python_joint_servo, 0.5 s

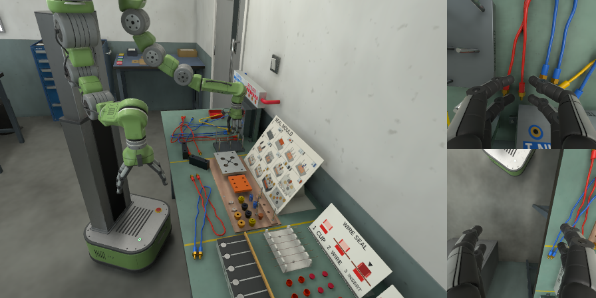R joints 35 -19 67 63 56 -143 -13, 406 -420 187, 0 0 -100, 82 57 0, 126, tips 18 -74 147, 18 74 147, -18 74 147, -18 -74 147. L joints 15 27 19 38 34 -104 -39, 577 326 50, -3 -3 -100, -54 84 -1, 23, tips 18 19 146, 18 -20 146, -18 -19 146, -18 20 146. Torso joints 825. Base. Camera 801 -1021 756, -17 83 -52, 97 24 6
right.servo_j([0.602, -0.336, 1.172, 1.092, 0.981, -2.495, -0.229])
right.gripper.move(0.126)
right.move_thumb(0.018, -0.074, 0.147)
right.move_index(0.018, 0.074, 0.147)
right.move_middle(-0.018, 0.074, 0.147)
right.move_ring(-0.018, -0.074, 0.147)
left.servo_j([0.262, 0.468, 0.336, 0.662, 0.591, -1.819, -0.687])
left.gripper.move(0.023)
left.move_thumb(0.018, 0.019, 0.146)
left.move_index(0.018, -0.020, 0.146)
left.move_middle(-0.018, -0.019, 0.146)
left.move_ring(-0.018, 0.020, 0.146)
torso.move(0.825)
base.move(0.000, 0.000, 0.000)

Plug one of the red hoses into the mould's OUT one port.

left.servo_j([0.263, 0.551, 0.220, 0.590, 0.522, -1.684, -0.790])
left.move_middle(-0.018, -0.020, 0.146)
